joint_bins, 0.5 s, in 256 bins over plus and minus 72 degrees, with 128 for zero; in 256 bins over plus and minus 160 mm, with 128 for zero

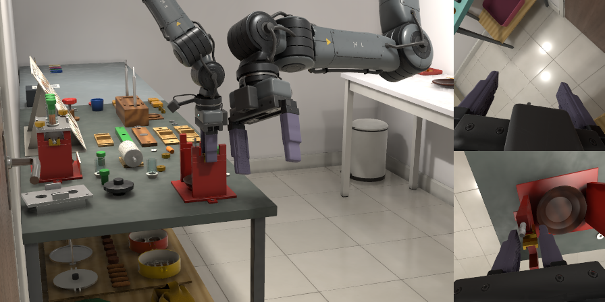R joints 67 19 -126 102 -50 -29 6, 277 -97 118, 0 1 -100, -29 -96 -1, 31. L joints 12 26 0 92 -1 -92 13, 527 493 289, 18 44 -88, 29 -88 -37, 94. Torso joints 670. Base. Camera 1136 1326 593, -52 -81 -27, -84 54 0

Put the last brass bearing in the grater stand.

134 132 131 140 119 128 138 104 128 128 128 128 128 128 128 255 127 128 128 128
